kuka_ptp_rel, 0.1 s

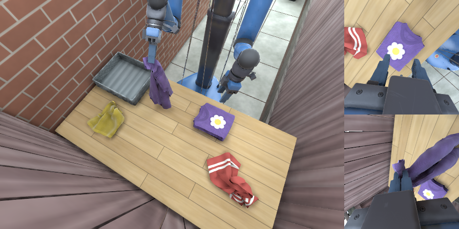R joints -16 20 127 -1 -105 81, 571 -76 440, 65 17 -74, -66 -35 -66, 6. L joints 11 8 120 11 -116 -66, 486 259 287, 23 -13 -97, -85 -51 -14, 50. Torso joints 824. Base. Camera 958 272 977, -34 -23 -91, -50 86 -3

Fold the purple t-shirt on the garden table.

R: PTP_REL {A1 -0.01, A2 0.01, A3 0.05, A4 -0.01, A5 -0.07, A6 0.01}
R: GRIP(7.4)
L: PTP_REL {A1 -0.01, A2 0.09, A3 -0.05, A4 0.00, A5 -0.04, A6 0.02}
SET_torso({t1 1.9})
